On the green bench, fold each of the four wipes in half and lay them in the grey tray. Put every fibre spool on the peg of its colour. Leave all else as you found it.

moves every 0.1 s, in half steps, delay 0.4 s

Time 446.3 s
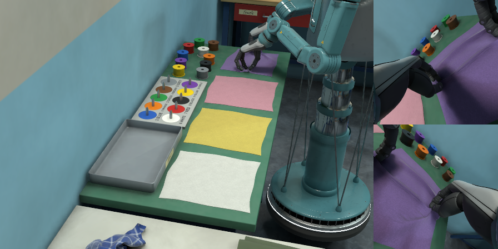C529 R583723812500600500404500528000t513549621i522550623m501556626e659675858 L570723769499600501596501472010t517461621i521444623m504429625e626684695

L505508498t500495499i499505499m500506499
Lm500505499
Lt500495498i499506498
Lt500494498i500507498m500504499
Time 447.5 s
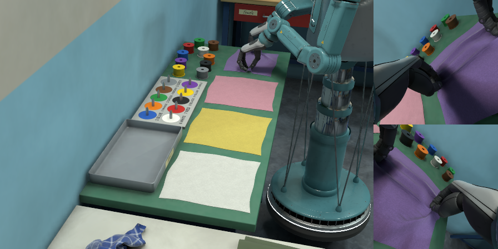C529 R583722812500600500404500528000t512548621i519552624m504556626e659675858 L571723768500600500596500472000t517458621i520445624m504442623e626684695

R500482500 L500482500t501488496
R500482500t505512495 L500480500i499512495
R500482500i500490496 L500480500499500497500t500486495i499513495m500503499
R499482502 L500482500
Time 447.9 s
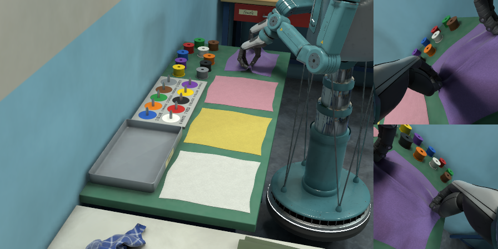C529 R583719813500600500404500529000t512549621i521551624m503556626e659675858 L571720768500600500596500472000t517458622i521445624m504443623e626684696

R499482502 L500482500500500500500
R500482500 L500482500t500486494m500503499
R500484500 L498482499i498514494
R500484500 L498484499
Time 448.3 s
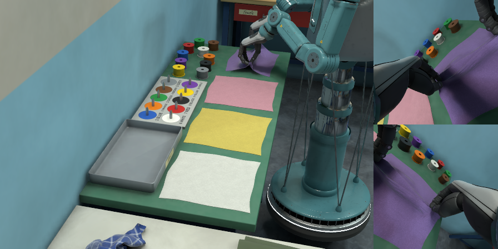C529 R583715813500600500404500528000t512549621i521551624m503556626e658675858 L571716768501600499596499472000t517458622i521445625m504445623e625684696

R500486500 L500486500t500485494
R500490500 L500490500
R500494500 L500494500
R500496500
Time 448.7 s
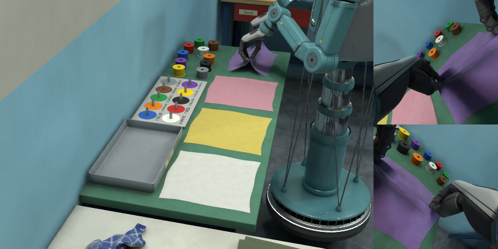C529 R583711813500600500404500529000t512549621i521550624m503556626e657675859 L570712768501600500596499472000t517458622i521446625m504446623e624683697

Li500515494m501503499
L500500500
Li499515494
hold
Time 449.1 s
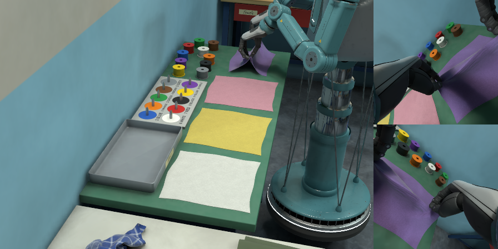C529 R583709813500600500404500528000t512549621i522550624m503556626e657674859 L570710768501600500596499472000t516458622i520445625m504446623e623683698

hold
R500494500 L500494500t501484494
R500488500 L500486500
R500480500 L500478500i498515494
R500474500 L500472500
R500466500e484494506 L500466500m500504498
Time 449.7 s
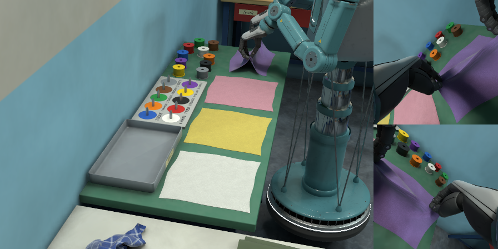C529 R583709813500600500404500528000t512549621i522550624m503556626e657674859 L570710768501600500596499472000t516458623i522446626m505446624e623683698

R500462500500498500500e481494507 L498460499
R498462499 L496460498
R495464497 L495462497501500503500
R490468493501500503500 L490466493e482494500
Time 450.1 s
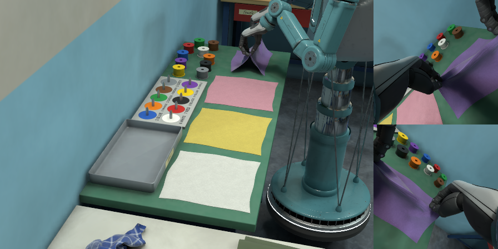C529 R583705813500600500404500528000t512549621i521550624m503556626e655674859 L570706768501600500596499472000t516457623i523446626m505446624e622683699

R485472489500498504500 L487470490500498504500m500505498e479494497
R481474484502498505500 L483474485500498504500
R475478482502498505500 L480478482500498504500
R472482480502498505500 L475480477502498505500t502484493i497515493
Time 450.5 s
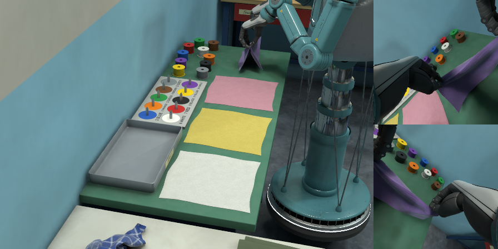C529 R583697813500600500404500528000t512549621i521550624m503556626e651674859 L570697768500600500596500472000t515457623i523447626m504446624e620683701

R468482478502498505500 L473482476503498508500
R469482477501498507500 L472484476501498507500
R469484477501498507500 L472484476501498507500i498515494
R470484479501498507500 L473484478502498505500
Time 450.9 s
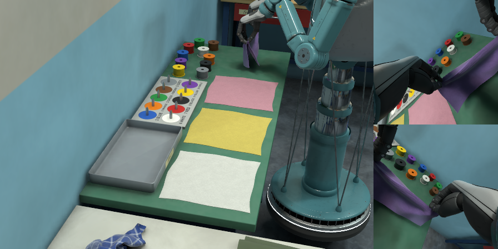C529 R579691810496600501404496526000t512549621i522550624m503556626e645674856 L566691765497600500596503473000t515457623i523447626m504446624e616681700

R470484479501498507500 L473484478502496505500
R473486478502498505500 L476484480502496505500i499516493
R477486483502498505500 L480486482502498505500
R484490488502498505500 L484490486500500504500
